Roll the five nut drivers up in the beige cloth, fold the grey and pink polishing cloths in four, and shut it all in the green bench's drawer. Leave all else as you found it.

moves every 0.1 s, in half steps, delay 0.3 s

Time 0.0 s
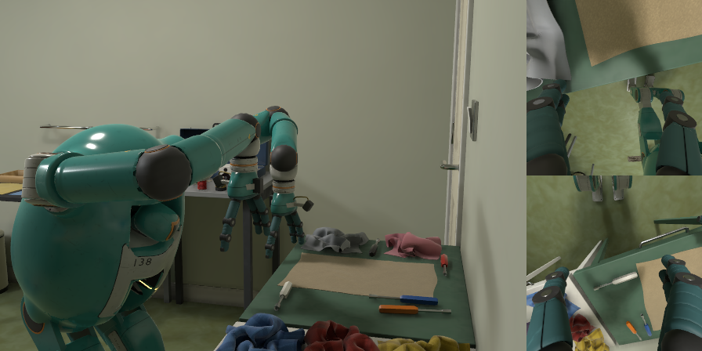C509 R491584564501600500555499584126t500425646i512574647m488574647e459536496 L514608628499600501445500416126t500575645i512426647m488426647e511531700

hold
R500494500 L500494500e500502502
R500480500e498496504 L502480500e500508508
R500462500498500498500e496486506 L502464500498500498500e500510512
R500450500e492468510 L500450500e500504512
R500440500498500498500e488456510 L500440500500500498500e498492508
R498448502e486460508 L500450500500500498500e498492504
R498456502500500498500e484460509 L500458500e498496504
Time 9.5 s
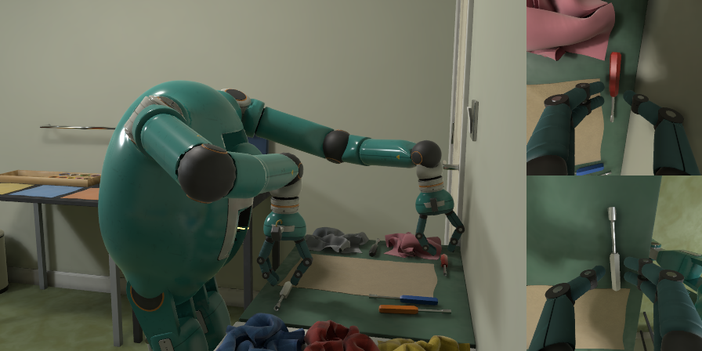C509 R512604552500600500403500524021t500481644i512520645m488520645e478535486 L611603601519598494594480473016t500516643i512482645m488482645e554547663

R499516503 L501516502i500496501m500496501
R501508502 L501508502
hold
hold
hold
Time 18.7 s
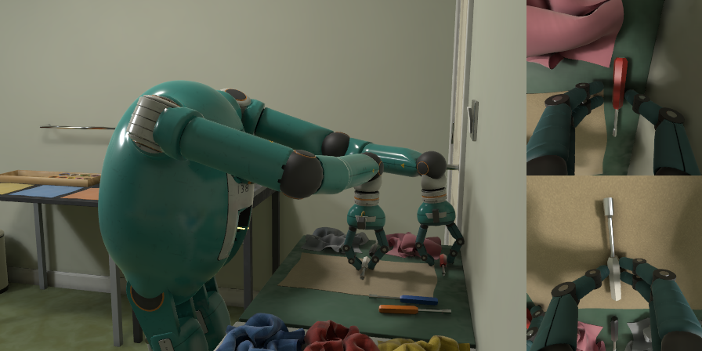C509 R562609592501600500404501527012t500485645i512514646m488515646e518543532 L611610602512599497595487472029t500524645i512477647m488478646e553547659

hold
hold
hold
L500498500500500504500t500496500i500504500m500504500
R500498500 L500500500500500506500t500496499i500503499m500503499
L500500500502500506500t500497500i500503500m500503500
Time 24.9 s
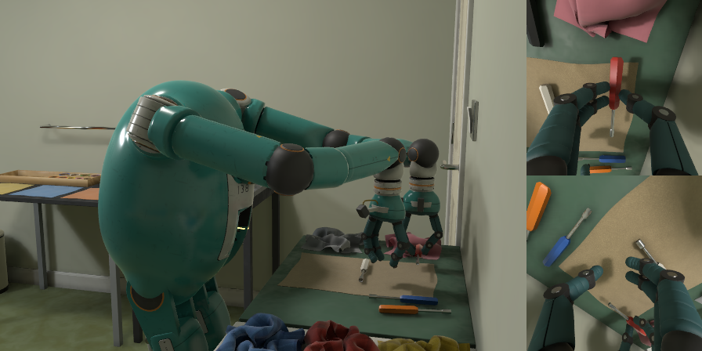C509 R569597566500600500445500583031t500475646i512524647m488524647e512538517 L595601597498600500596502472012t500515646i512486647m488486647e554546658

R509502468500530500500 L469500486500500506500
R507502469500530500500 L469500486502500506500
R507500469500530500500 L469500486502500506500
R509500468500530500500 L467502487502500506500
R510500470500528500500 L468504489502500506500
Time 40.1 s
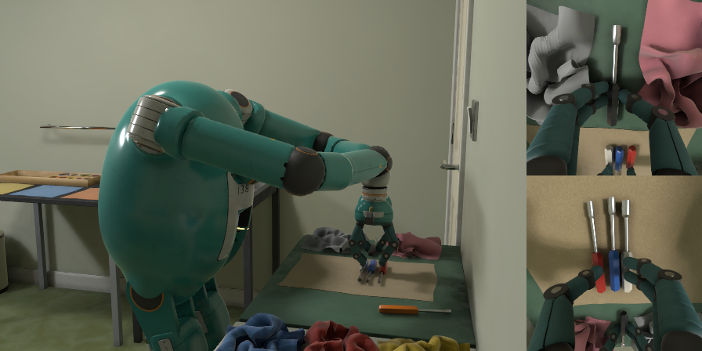C509 R566606591500600500404500528028t500475645i512521647m488522647e519542533 L575610634499600500595501468013t500514646i512484647m488485647e548551703

Rt500501500
Rm500500499
hold
Rt500501500m500499500
Rt500501500
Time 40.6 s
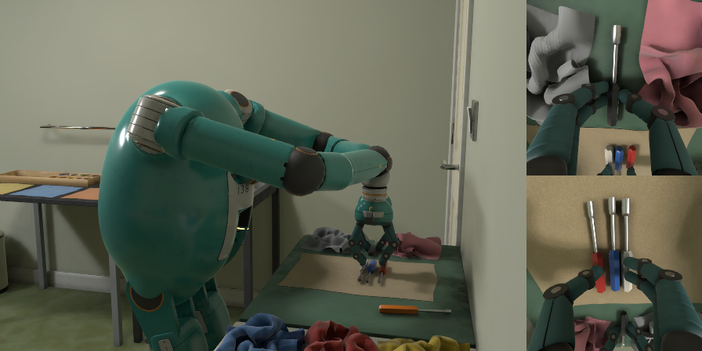C509 R566606591500600500404500528028t500476645i512521647m488522647e519542533 L575610634499600500595500468013t500514646i512484647m488485647e548551703

Rt500501500
hold
hold
hold
R501488497t500499500i500501500m500501500 L500494500
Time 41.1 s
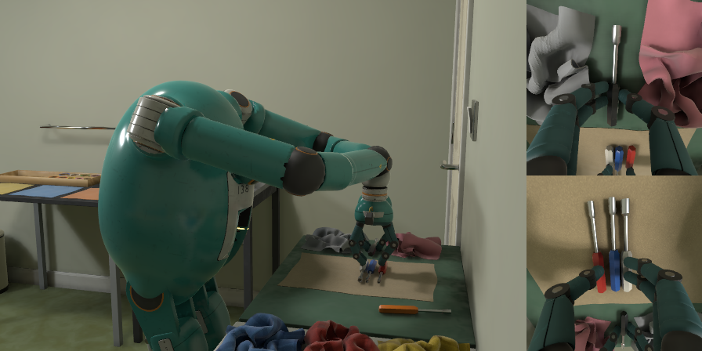C509 R566606591500600500404500528026t500477645i512521647m488521647e519542533 L575610634499600500595500468013t500514646i512484647m488485647e548551703

R500476496 L499488498
R500468494 L499480498
R499470492 L500478500
R501476487500506500500 L500476500
R503486480500514500500 L499474498
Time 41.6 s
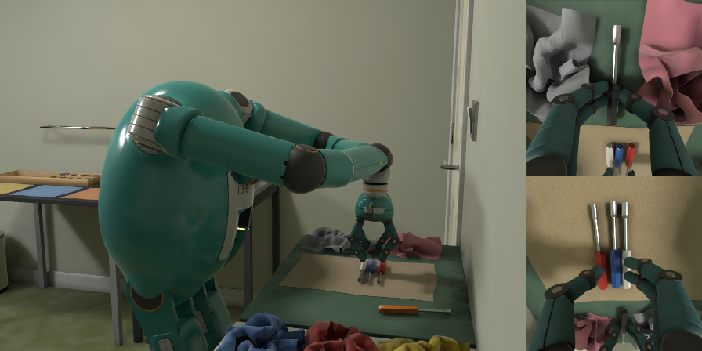C509 R566602590500600500404500528028t500476645i512522647m488522647e519540532 L575608634499600500595501468013t500514646i512484647m488485647e548550703

R502494473500520500500t500501500 L499472496
R503498469500522500500 L500472494
R505500464500522500500 L497478486
R506500461500524500500 L493484477
R506500461500526500500 L489492468500498500500
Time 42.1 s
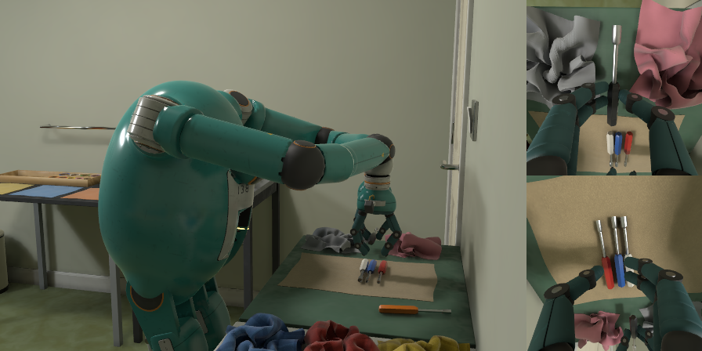C509 R567598584500600500409500541027t500477645i512522647m488522647e518538527 L575600633500600500595500468013t500514646i512484647m488485647e549547702

R504498462500526500500 L487498462
R504498460500526500500 L487502460
R506498459500526500500 L488500459
R506500459500526500500 L488500459499498498500
R506500461500526500500 L488500459
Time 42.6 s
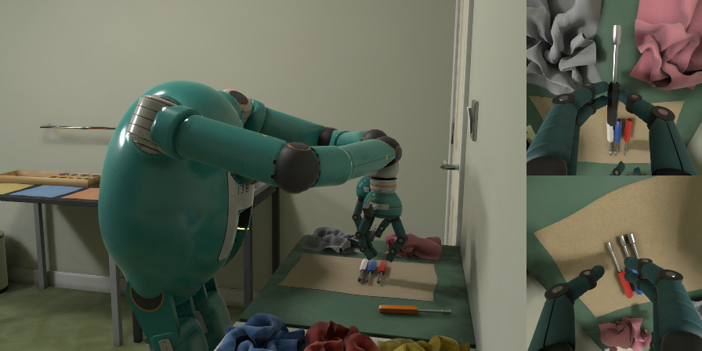C509 R568598573500600500421500561027t500477645i512522647m488522647e515538521 L572598624500600500595500469013t500514646i512484647m488485647e552547695

R506500461500526500500 L488500459
R506498461500526500500 L488500459
R506498459498526501500 L487502460
R504498460498526501500 L488502459500498500500
R504498462500526500500 L489502461
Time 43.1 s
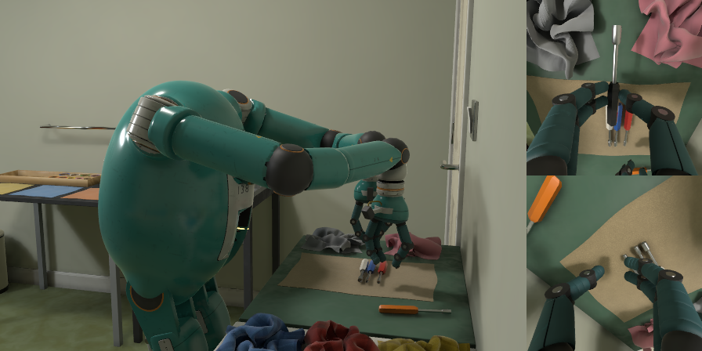C509 R570597562500600500438500578027t500477645i512522647m488522647e512538515 L569598613500600500595500470013t500514646i512484647m488485647e554549685

R506500461500526500500 L489504461
R504502462500526500500 L488504459
R504502462499526498500 L488502459
R503504463499526498500 L489502461
R503506464500526500500 L488502459
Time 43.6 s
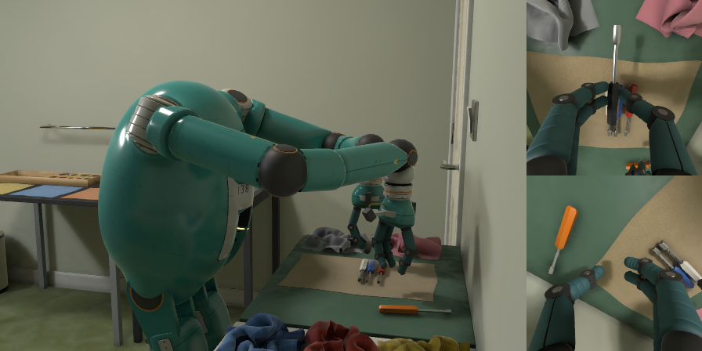C509 R571597552500600500459500591027t500477645i512522647m488522647e509538511 L566599602500600500596500471013t500514646i512484647m488485647e554549675

R503506464500526500500 L488502459500498500500
R501504465500526500500 L489502461
R501506465500526500500 L487504462
R501506465500526500500 L489504461
R502504467500524500500 L490504463
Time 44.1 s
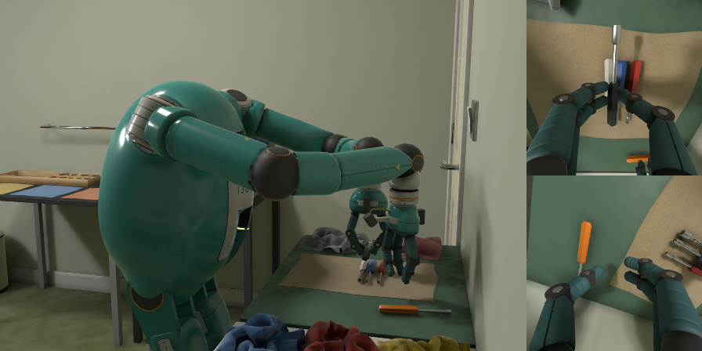C509 R572598543500600500480500598027t500477645i512522647m488522647e506538508 L564600593500600500596500472013t500514646i512484647m488485647e554549667

R502504471500522500500 L492506469
R501504474500520500500 L492510475
R501506476500518500500 L495514481
R502510478500514500500 L497516486
R502514482500510500500 L497516493
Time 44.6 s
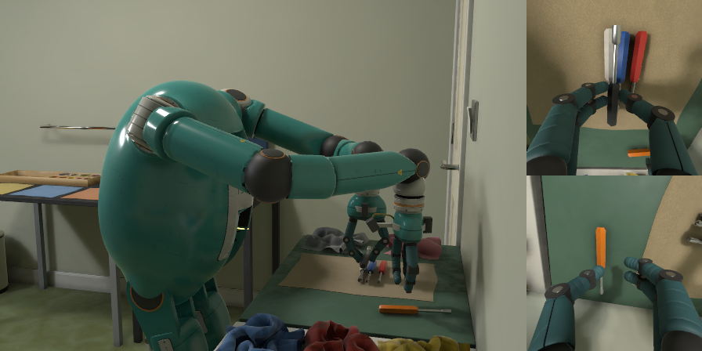C509 R573600534500600500503500600027t500477645i512522647m488522647e504539506 L561601583500600500596500472013t500514646i512484647m488485647e553549657

R501518487e497500499 L498516494
R501520491 L499514496
R500514496 L499508498
hold
hold
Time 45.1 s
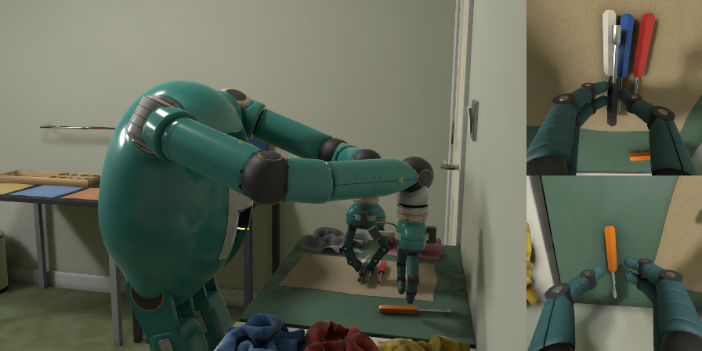C509 R573603529500600500513500599027t500477645i512522647m488522647e502540505 L560605580500600500596500472013t500514646i512484647m488485647e551551654

hold
R499504498 L501502502
R499510498
R500514500 L502502499
R500516500 L502502499
R498516501 L502502499
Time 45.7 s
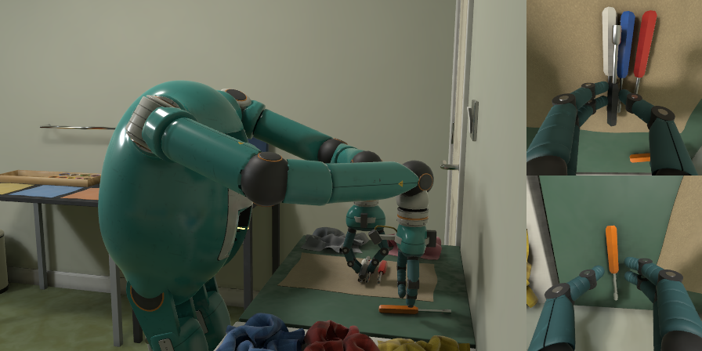C509 R573605529500600500512500599027t500477645i512522647m488522647e502541505 L560606580500600500596500472013t500514646i512484647m488485647e551551654

R498516501 L502504499
R500514500
R500512500
R500506500
hold
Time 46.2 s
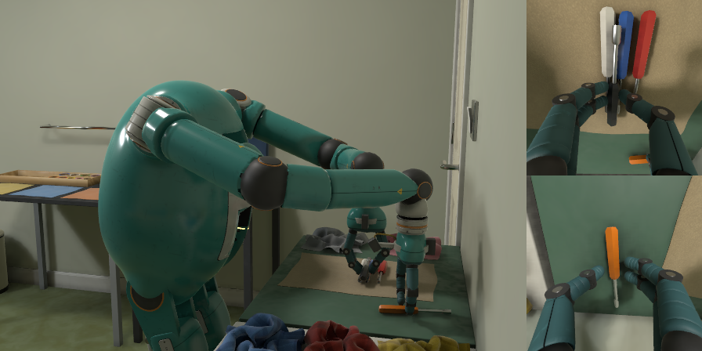C509 R573609529500600500512500599027t500477645i512522647m488522647e502543505 L561607580500600500596500472013t500514646i512484647m488485647e551551654

hold
Rt500504500i500496500m500496500 Lt500489495i500509497m500508497
Ri500495500m500495500 Lt500496499i500503499m500503499
Rt500504500i500495500 Lt500501500i500499500m500499500
Rt500504500i500495500m500495500 Lt500502500i500498500m500498500
Rt500504500i500495500m500495500 Lt500503500i500497500m500497500
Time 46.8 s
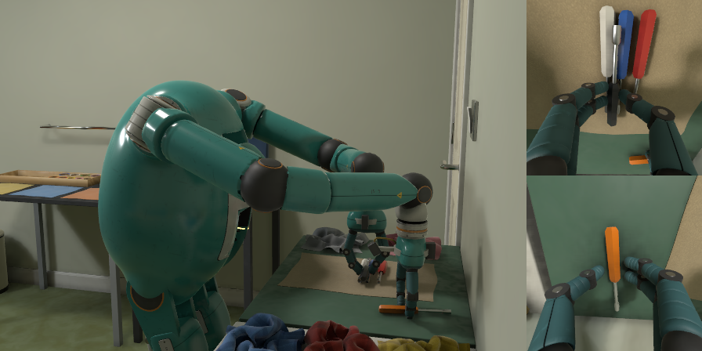C509 R573610529500600500512500599024t500479645i512520647m488521647e502543506 L561607580500600500596500472013t500514646i512484647m488484647e551551654

Rt500504500i500495500m500495500 Lt500504500i500496500m500496500
Rt500500501i500499500m500499500 Lt500504500i500497500m500497500
Rt500505498i500496498m500497498 Li500499500m500499500
Rt500510496i500493497m500493497 Lt500501499
Rt500514494i500491496m500491496 Li500501499
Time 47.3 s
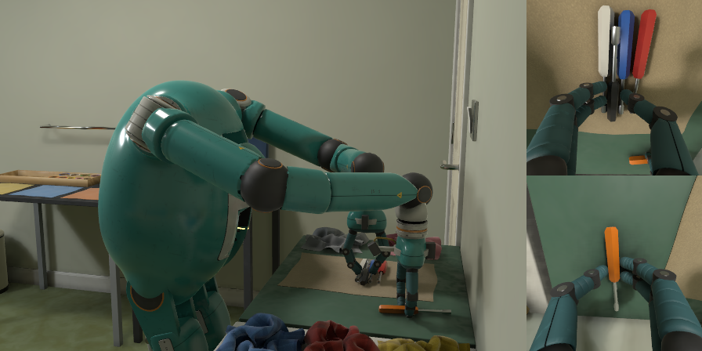C509 R573610529500600500512500599015t500483646i512515647m488515647e502543506 L561607580500600500596500472021t500519646i512480647m488481647e551551654

hold
Ri500491497m500490497 Lm500501500
hold
Rm500491497
hold
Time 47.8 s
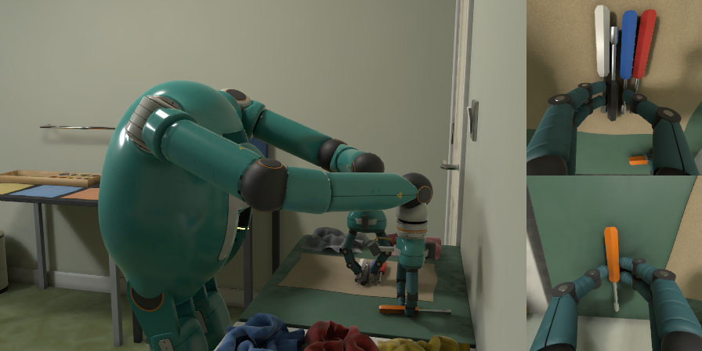C509 R573610529500600500512500599012t500484645i512514646m488514646e502543505 L561607580500600500596500472023t500520645i512481646m488480647e551551654

hold
R500488500 L500496500t500505500i500495500m500495499
R499476503 L501492502
R498468505 L503486501m500496500
R498468505 L501484502
R497474510500494500500 L501482502
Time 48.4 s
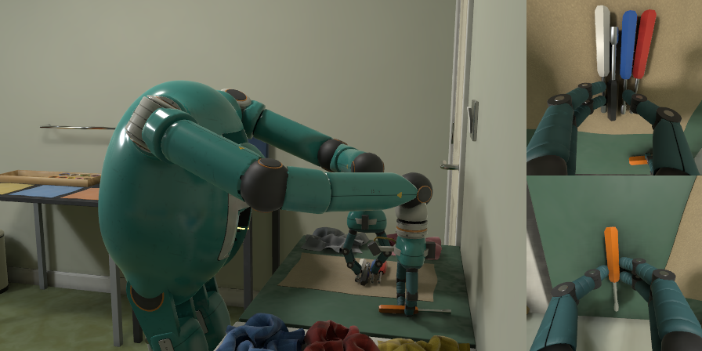C509 R573609529500600500512500599012t500484645i512514646m488514646e502542505 L561606580500600500596500472026t500522645i512479646m488479647e551551654

R495482515498486501500 L503482501
R494490522500480500500 L503480503
R494492524500478500500 L506478504
R493494526500478500500 L509482507
R494492528500476500500 L512486508
